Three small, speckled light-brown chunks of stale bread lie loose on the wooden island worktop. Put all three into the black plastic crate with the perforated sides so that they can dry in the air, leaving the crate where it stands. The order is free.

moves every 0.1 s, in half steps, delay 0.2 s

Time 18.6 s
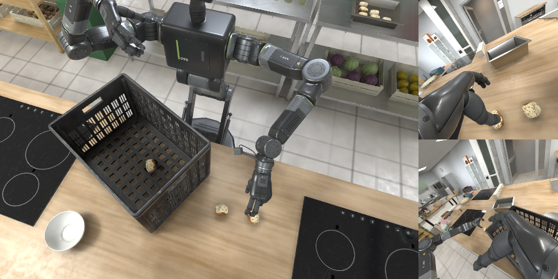C560 R452636416585552496492505400096t515488623i521606624m504606625r487607622l472604602e373678452 L540744320479595476501524597076t515499624i524408625m506407625r490460566l479461560e596678414

L544546500508488506500
L522522503
hold
hold
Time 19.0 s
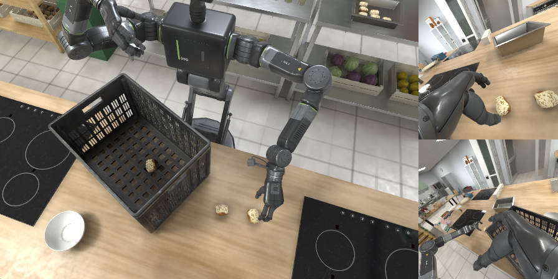C560 R452636416585552496492505400096t515488623i521606624m504606625r487607622l472604602e373678452 L552758320476595480490518598076t515499624i524408625m506407625r490460566l479461560e598685415

hold
hold
L494514498500498500500
L488542494500496500500
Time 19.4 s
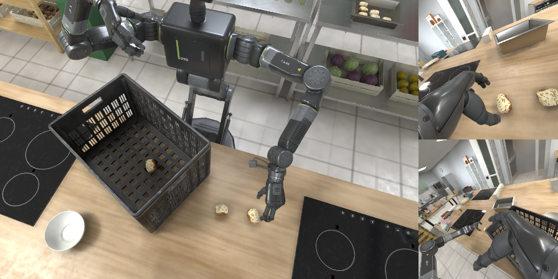C560 R452636416585552496492505400096t515488623i521606624m504606625r487607622l472604602e373678452 L553759320476595481489517598076t515499624i524408625m506407625r490460566l479461560e598685415

L482564491500496502500
L480572487498494502500
L482564489
L486548493500496500500i500502500m500501500
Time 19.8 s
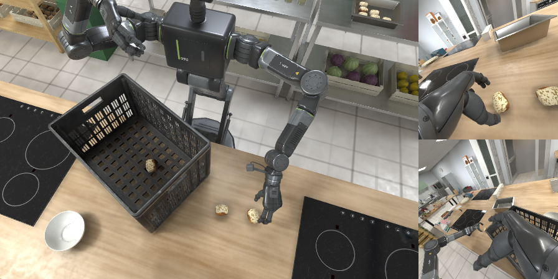C560 R452636416585552496492505400096t515488623i521606624m504606625r487607622l472604602e373678452 L551767318476595480487517598076t515499624i524408625m506407625r490460566l479461560e596689412

L492524496t500494500i500507500m500506500
L496508500t500489500i500512500m500512500
L498498504t500489500i500513500m500512500
Lt500489500i500513500m500512500
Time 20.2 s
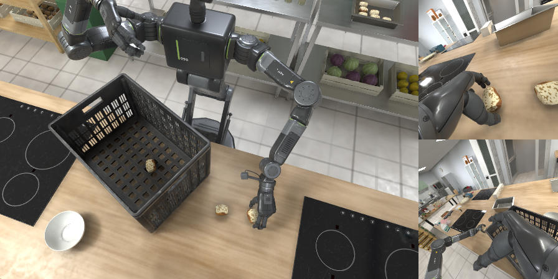C560 R452636416585552496492505400096t515488623i521606624m504606625r487607622l472604602e373678452 L548778316476595480484517597073t515498624i524410625m506409625r490460566l479461560e592696407

Lt501500500i500503500m500508500
Lt501496500i499500500m500499500l500500499
Lt501492500i499500500m500499499r500500497l500500497
hold
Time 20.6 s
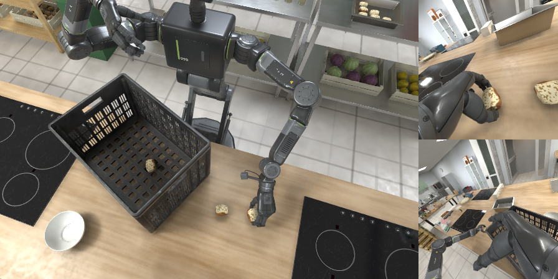C560 R452636416585552496492505400096t515488623i521606624m504606625r487607622l472604602e373678452 L548778316476595480484517597054t515491625i524422625m506422626r490460566l479461560e592696407

Lt500492499i500504499m500504499r500500497l501500497
Li500506499r500500497l501499497
hold
Lr500500497l500500498
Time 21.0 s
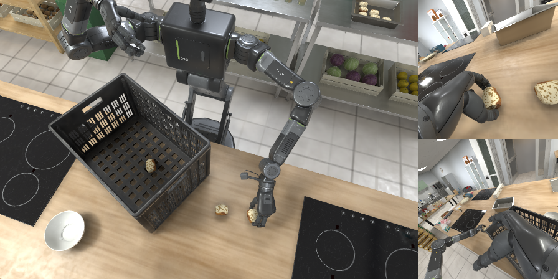C560 R452636416585552496492505400096t515488623i521606624m504606625r487607622l472604602e373678452 L548778316476595480484517597053t515488625i523420625m506420625r490460563l479461557e592696407

Li500504500r500499498l500500498
L496492502498500498500
L488476504494506496500
L478454509490514494500t500493500r499499499l500499499
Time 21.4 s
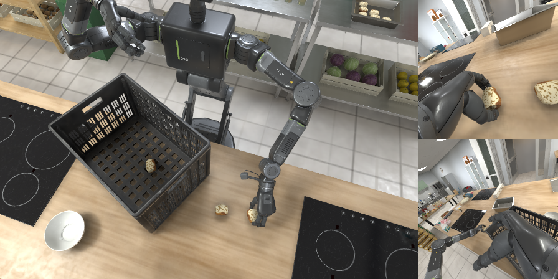C560 R452636416585552496492505400096t515488623i521606624m504606625r487607622l472604602e373678452 L548778316476595480484517597052t515488624i524421625m506421625r490460559l479460553e592696407

L466428513484522491500
L459412515482528487500
L451402518481530485500
L447398518481532485500
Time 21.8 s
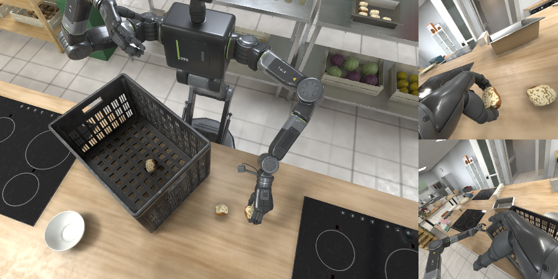C560 R452636416585552496492505400096t515488623i521606624m504606625r487607622l472604602e373678452 L543768317478594474496526597052t515488624i524421625m506421625r490459558l479459552e594694410

L443398520483532485500
L443398522485530485500
L441398524489530484500
L439398526492528486500
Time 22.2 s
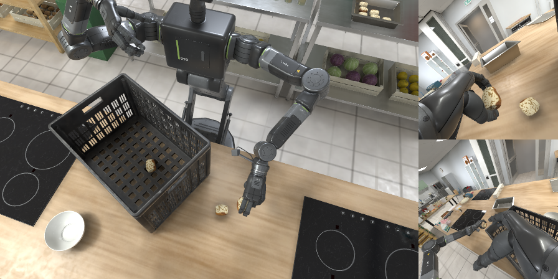C560 R452636416585552496492505400096t515488623i521606624m504606625r487607622l472604602e373678452 L533748321482593467520536591052t515488624i524421625m506421625r490459558l478459552e597687413

L437400526496528488500
L437400528498526488500
L437400528500526488500
L435404530502524490500
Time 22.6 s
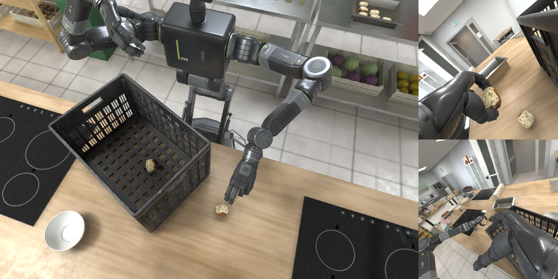C560 R452636416585552496492505400096t515488623i521606624m504606625r487607622l472604602e373678452 L521728325484592465541538583052t515488624i524421625m506421625r490459558l478459552e594675414

L433404530504524492500
L433408532508522494500
L429412537510520496500
L423418539514518496500
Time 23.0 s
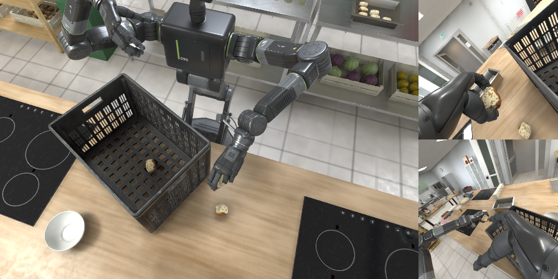C560 R452636416585552496492505400096t515488623i521606624m504606625r487607622l472604602e373678452 L508709331485594469557534575052t515488624i524421625m506421625r490459558l478459552e587660416

L415430543516516497500
L408444547520512497500
L404468549524506497500
L400492552528498497500
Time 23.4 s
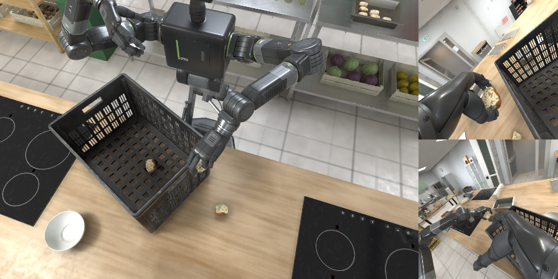C560 R452636416585552496492505400096t515488623i521606624m504606625r487607622l472604602e373678452 L492694339485597480566525571052t515488624i524421625m506421625r490459558l478459552e579654414

L404524551532488497500
L412546547532482495500
L423566543530478493500
L431578538528474493500
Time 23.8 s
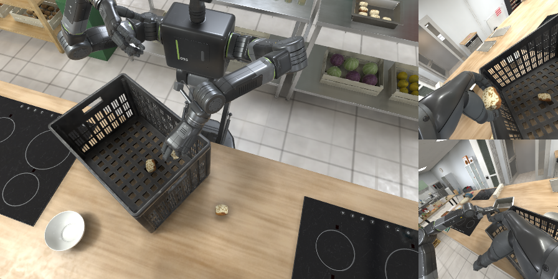C560 R451636416585552496492505400096t515488623i521606624m504606625r487607622l472604602e373678452 L472695349488599500564508576052t515488624i524421625m506421625r490459558l478459552e563649410

L441586534526472491500
L449590528524470489500
L455594526522470487500
L461598519519470485500
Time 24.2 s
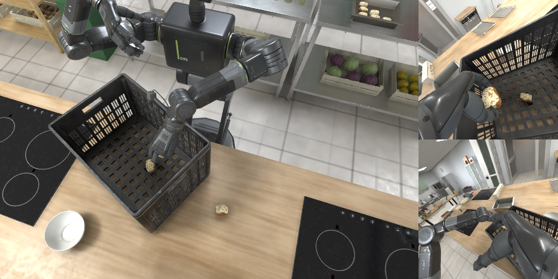C560 R451636416585552496492505400096t515488623i521606624m504606625r487607622l472604602e373678452 L459711357492598518549488586052t515488624i524421625m506421625r490459558l478459552e547648406

L467600515515470483500
L472602511513468482500
L480602507511468480500
L486606502509468480500
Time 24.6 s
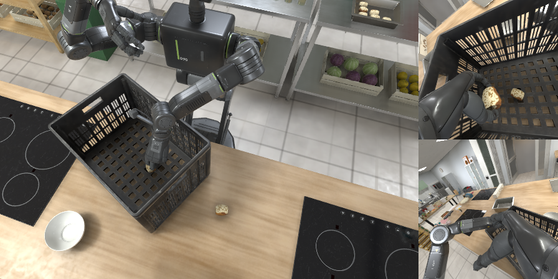C560 R451636416585552496492505400096t515488623i521606624m504606625r487607622l472604602e373678452 L451732361498596530528472592052t515488624i524421625m506421625r490459558l478459552e529653403

L494608498507468478500
L498604496503470478500
L504598494501472480500
L506582492499476484500
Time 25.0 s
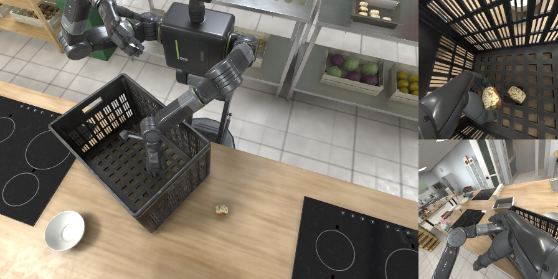C560 R451636416585552496492505400096t515488623i521606624m504606625r487607622l472604602e373678452 L448754361505593536501464593052t515488624i524421625m506421625r490459558l478459552e513664401

L508562492500482486500
L508542494498488490500t501495500i499503500m500502500r500499499
L506520498t500499500i500501500m500501500r500499500
Lt500501500i500499500m500499500r500501500
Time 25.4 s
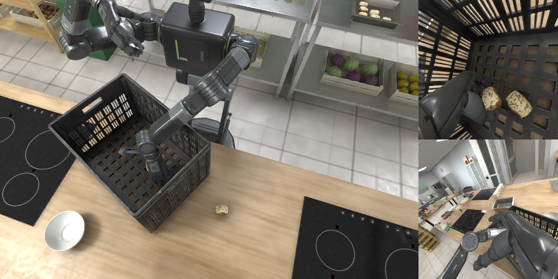C560 R451636416585552496492505400096t515488623i521606624m504606625r487607622l472604602e373678452 L449769360510592538483464592052t515488624i524421625m506421625r490459558l478459552e502678400

L502498502500500500500t500501500i500499500m500499500r500501500
Lt500502500i500498500m500498500
Lt500502500i500497500m500497500
Lt500506500i500493500m500493500r500500502l500500502
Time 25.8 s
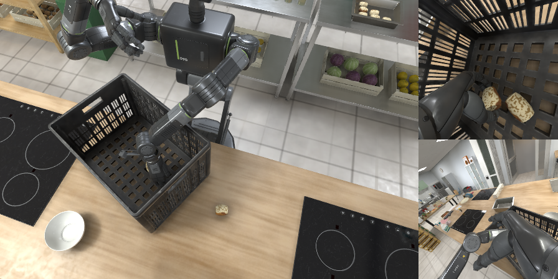C560 R451636416585552496492505400096t515488623i521606624m504606625r487607622l472604602e373677452 L449771359510592538481465592056t515490624i524419625m506419625r490459558l478459552e501681400

Li500493500m500493500l500501504
Lr500499504
Lt500501500r500500504l500500503
Lm500499500r500500503l500500502
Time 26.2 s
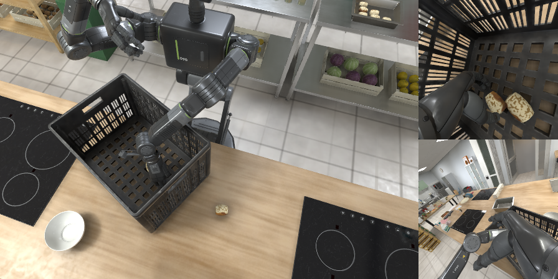C560 R451636416585552496492505400096t515488623i521606624m504606625r487607622l472604602e373678452 L449771359510592538481465592068t515495625i524412625m506412625r490459560l478460555e501681400

Lr500500502
Lr500500502l501500502
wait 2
L502490502r500501501l500501501
L498466504496500502500
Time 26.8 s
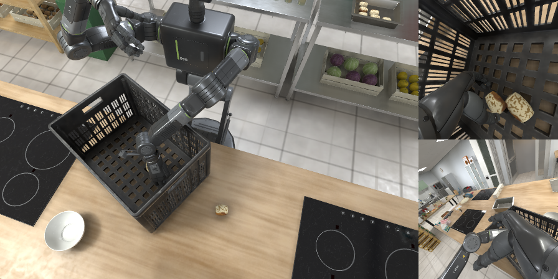C560 R451636416585552496492505400096t515488623i521606624m504606625r487607622l472604602e373678452 L449771359510592538481465592070t515496625i524411625m506411625r490459565l479460559e501681400

L496436504494502504500r500501501
L492406502492504506500
L492390500490504506500
L494378496486502508500
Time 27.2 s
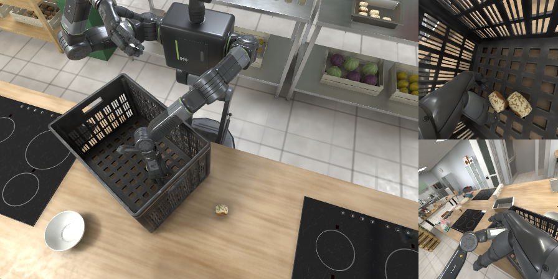C560 R451636416586552496492505400096t515488623i521606624m504606625r487607622l472604602e373678452 L448763359509593535482467593070t515496625i524411625m506411625r490460566l478461560e502676401

L496380492486502506500
L499382484486500506500
L501382478484500507500i500499500m500499500
L505384470482498507500
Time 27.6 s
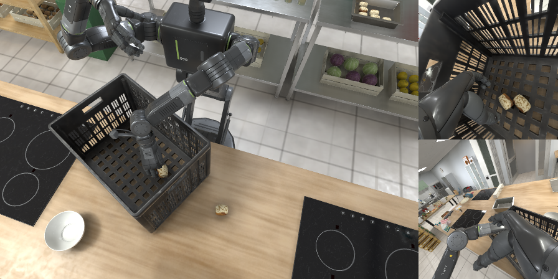C560 R451636416585552496492505400096t515488623i521606624m504606625r487607622l472604602e373678452 L446739358505596526486475596070t515496625i524411625m506411625r490460566l478461560e507662405

L509388464480496507500t500501500i500499500
L514392453480494507500
L520396445478492507500i500499500m500499500
L524404437476490507500
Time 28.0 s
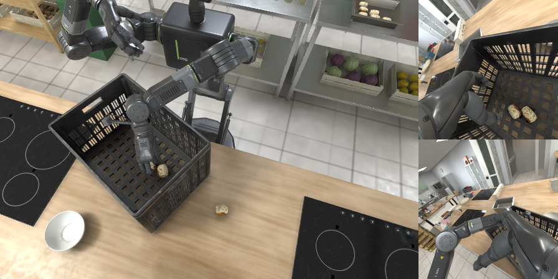C560 R451636416586552496492505400096t515488623i521606624m504606625r487607622l472604602e373678452 L446716350500599513485487598071t515496625i524411625m506410625r490460566l478461560e510653409

L528412431476488507500
L533422425476486507500
L541430418476482507500t500501500i500499500m500499500
L549444416476476511500
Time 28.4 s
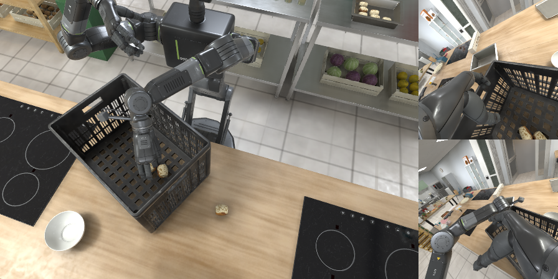C560 R451636416585552496492505400096t515488623i521606624m504606625r487607622l472604602e373678452 L451698336495600497478501597072t515497625i524410625m507410625r490460566l478461560e512650410

L555460420480470513500
L562484430485466515500
L564506440491464514500
L566528452497462514500
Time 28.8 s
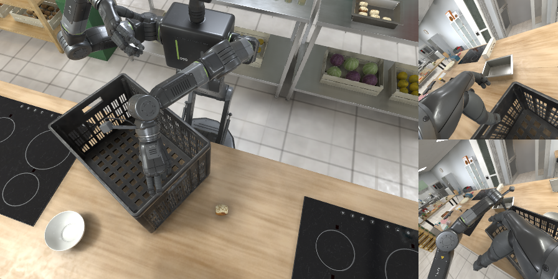C560 R451636416585552496492505400096t515488623i521606624m504606625r487607622l472604602e373678452 L460688319489598482460513591073t515497625i524409625m507409625r490460566l478461560e511653408

L565542464500462514500t500501500i500499500m500499500
L563554474502464514500
L561562480506464514500
L562572488510464514500
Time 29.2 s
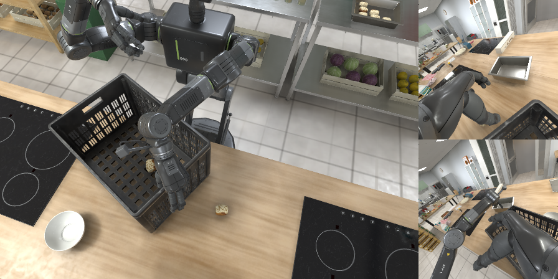C560 R451636416585552496492505400096t515488623i521606624m504606625r487607622l472604602e373678452 L472694309485596476437509577074t515498625i524409625m507408625r490460566l478461560e512660404

L560576492510462514500t501501500i500499500
L560580498512464512500
L560580502512464510500t500501500m500499500
L562582510514464509500
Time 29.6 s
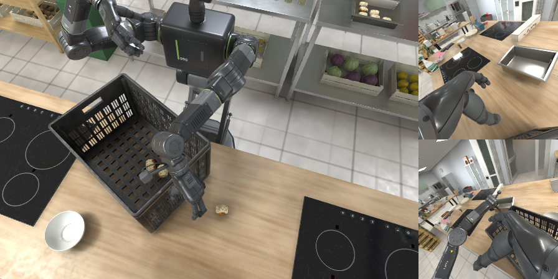C560 R451636416585552496492505400096t515488623i521606624m504606625r487607622l472604602e373678452 L484709306482596478419498558076t515498625i524408625m507408625r490460566l478461560e515666399

L563582516514464507500
L563588522516464505500
L561588528516464505500
L563590536516464503500
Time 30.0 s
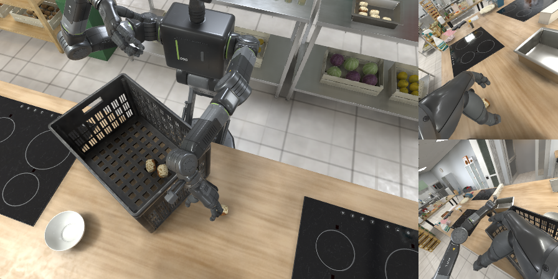C560 R451636416585552496492505400096t515488623i521606624m504606625r487607622l472604602e373678452 L496726308481597483407488535077t515499625i524407626m507407625r490460566l478461560e521672395

L561586540516466501500
L560586546516468499500
L554580548516470497500
L546566544514476498500
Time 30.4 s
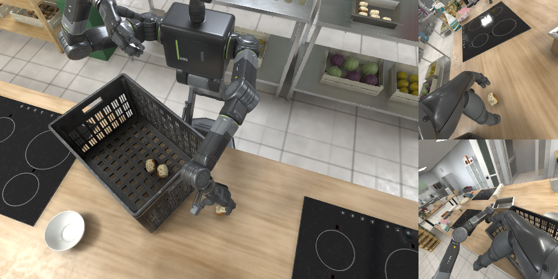C560 R451636416585552496492505400096t515488623i521606624m504606625r487607622l472604602e373678452 L509745315482598489402483509077t515499625i524407626m507407625r490460566l478461560e528678392

L533548535510482498500
L519524521
hold
hold
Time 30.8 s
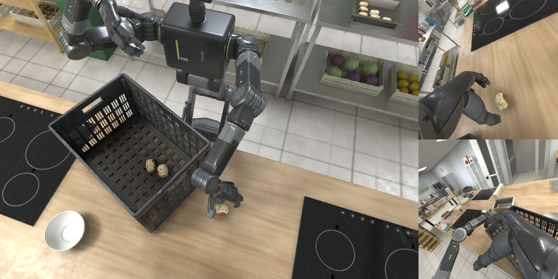C560 R452636416585552496492505400096t515488623i521606624m504606625r487607622l472604602e373678452 L517758323485599495402484492077t515499625i524407626m507407625r490460566l478461560e534682390

hold
L500498502
L500516500
L496544498500498500500
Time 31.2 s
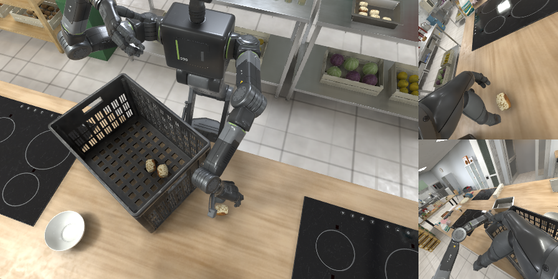C560 R451636416585552496492505400096t515488623i521606624m504606625r487607622l472604602e373678452 L517758323485599495402484492077t515499625i524407626m507407625r490460566l478461560e534682390

L494568498500498502500
L494576498500498502500
L494568498
L494550500m500501500
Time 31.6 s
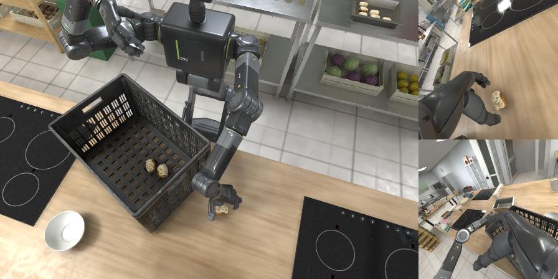C560 R451636416585552496492505400096t515488623i521606624m504606625r487607622l472604602e373678452 L516768322484599495402484491077t515499625i524407626m507407625r490460566l478461560e532688389

L498528500t500495500i500506500m500506500
L500512502500500502500t500489500i500511500m500512500
Lt500489500i500511500m500512500
Lt500490500i500512500m500512500
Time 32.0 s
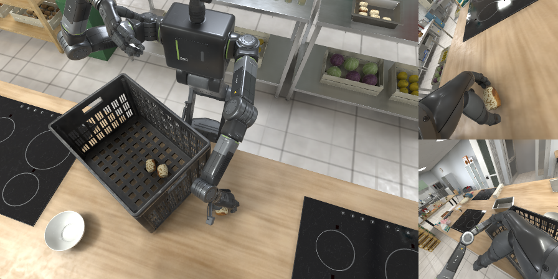C560 R451636416585552496492505400096t515488623i521606624m504606625r487607622l472604602e373678452 L515778322484599495402484491071t515497625i524411626m507411625r490460566l478461560e529697389

Lt500490500i500512500m500511500
Lt500495500i500505500m499500500
Lt500498499i499500499m500501499
Lt501494499i499502499m500502499r500500497l501500498
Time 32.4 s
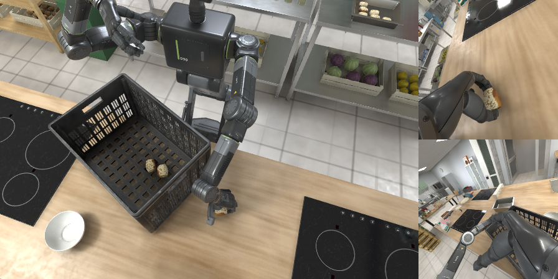C560 R451636416585552496492505400096t515488623i521606624m504606625r487607622l472604602e373678452 L515778322483598496402483491049t515488625i524424626m507423626r490460566l478461560e529698389

hold
Lt501492500i500505500m500505500r500500497l501499497
Lm500505499r500500497l501500497
Lr500500497
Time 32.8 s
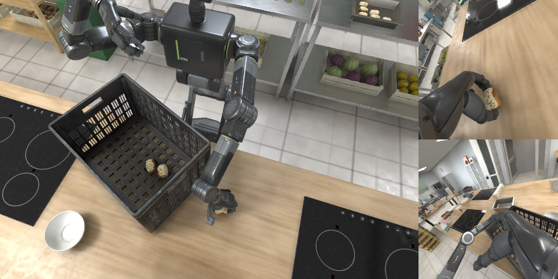C560 R451636416585552496492505400096t515488623i521606624m504606625r487607622l472604602e373678452 L515778322483598496402483491049t515487624i524423625m506423625r490460564l479461558e529698389

Lr500500497l500500498
L502490504498498500500
L504466508496496500500t500492499r500499498l500499498
L508436514494494500500
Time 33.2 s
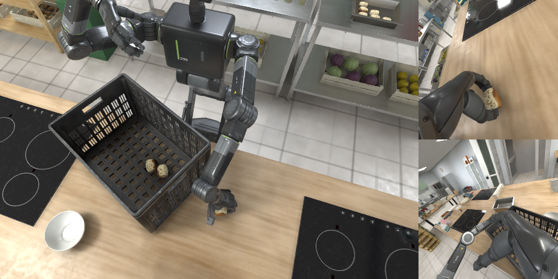C560 R451636416585552496492505400096t515488623i521606624m504606625r487607622l472604602e373678452 L515778322483598496402483491048t515487625i524424626m506424625r490460560l479461555e529698389

L511408520492490500500
L511392526490488500500r500499499l500499499
L509382528490486500500
L507384530492484500500
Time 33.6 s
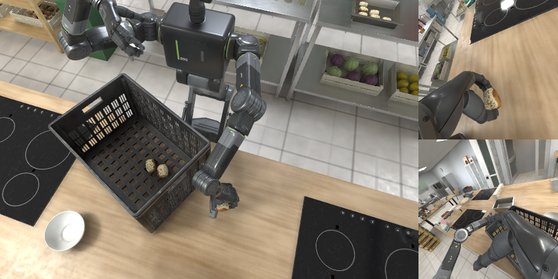C560 R451636416585552496492505400096t515488623i521606624m504606625r487607622l472604602e373678452 L517764324484598490403482486048t515487624i524424626m506424625r490459559l479460553e535686389

L503384532492482502500r499499499
L501384536492482504500
L497388540494482504500
L496390544496480504500
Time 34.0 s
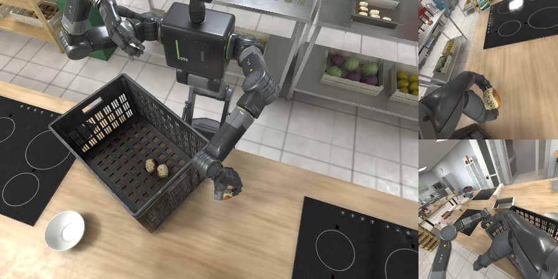C560 R451636416585552496492505400096t515488623i521606624m504606625r487607622l472604602e373678452 L518741330484597481405480477048t515487624i524424626m506424625r490458558l478459552e543669394

L490392548496476506500
L486392553498474508500
L480396557500474510500
L474400561500472512500
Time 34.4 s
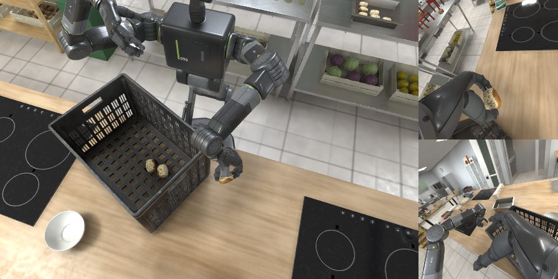C560 R451636416585552496492505400096t515488623i521606624m504606625r487607622l472604602e373678452 L516719338484595475410475463048t515487624i524424626m506424625r490458557l478459552e548656401

L466408563502468512500
L458414568504466514500
L446424568506466514500
L438438564506464514500
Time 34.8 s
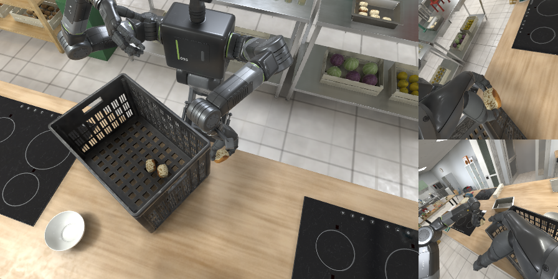C560 R452636416585552496492505400096t515488623i521606624m504606625r487607622l472604602e373678452 L510699351482594472422469445048t515487624i524424626m506424625r490458557l478459552e550647407

L426458557506464514500
L416472551509464516500
L405492543509464516500
L399508536508464514500
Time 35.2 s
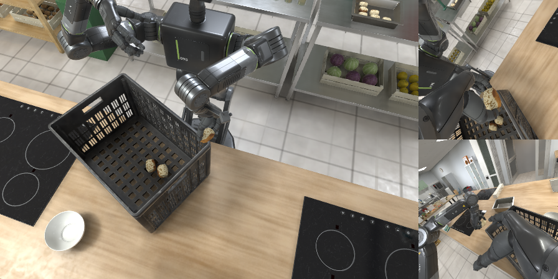C560 R451636416585552496492505400096t515488623i521606624m504606625r487607622l472604602e373678452 L497688363480593471442465427048t515487624i524424626m506424625r490458557l478459552e545642411

L393524530508466514500
L393534524508468514500
L395544518508470512500
L396554514508472510500
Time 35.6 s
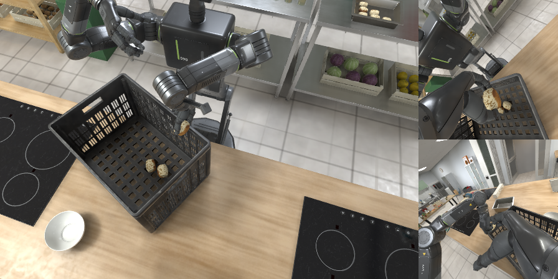C560 R451636416585552496492505400096t515488623i521606624m504606625r487607622l472604602e373678452 L476690370479593471465465413048t515487624i524424626m506424625r490458557l478459552e534643410

L400564512506474510500
L408570511504476508500
L416578511500478506500
L424584513498478504500
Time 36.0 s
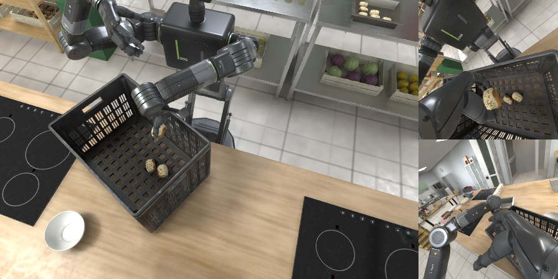C560 R451636416585552496492505400096t515488623i521606624m504606625r487607622l472604602e373678452 L455702372479594472485469406048t515487624i524424626m506424625r490458557l478459552e521650407

L432592514496480502500
L439598516494482502500
L447604516492484500500
L453606516492486498500
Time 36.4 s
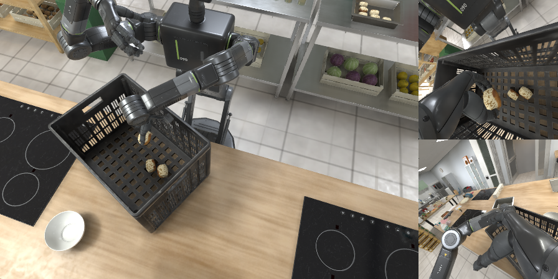C560 R451636416585552496492505400096t515488623i521606624m504606625r487607622l472604602e373678452 L439719375482593469499468405048t515487624i524424626m506424625r490458557l478459552e511658405

L461610517490488496500
L465612517488488496500
L473610517488490496500
L479610517488492494500
